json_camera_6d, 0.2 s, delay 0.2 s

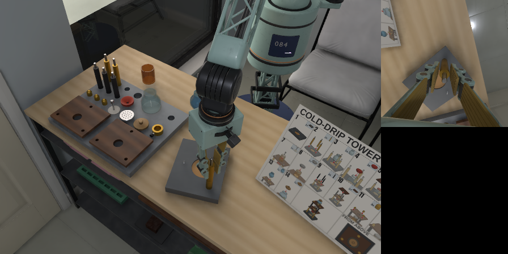R 62 125 986, -1 67 74, -88 34 -32, 29. Base. Camera 1774, 1 -67 -74
{"arm": {"position": [0.062, 0.125, 0.986], "rotation": [0.469, 0.659, -0.588, -0.883, 0.341, -0.322], "gripper": 0.029}, "base": [0.000, 0.000, 0.000]}

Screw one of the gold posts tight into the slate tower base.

{"arm": {"position": [0.062, 0.125, 0.986], "rotation": [0.921, 0.297, -0.254, -0.390, 0.679, -0.622], "gripper": 0.029}, "base": [0.000, 0.000, 0.000]}
